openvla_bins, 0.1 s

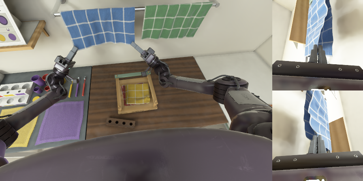R -15 -243 580, -78 -56 -28, 6 37 -92, 2. L -305 -210 557, 63 -75 -19, -15 -36 92, 2. Base. Head -8 60. Camera 1494, 0 -49 -87

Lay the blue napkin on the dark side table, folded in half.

128 131 126 119 128 126 7 128 132 126 118 131 127 7 128 128 128 128 128
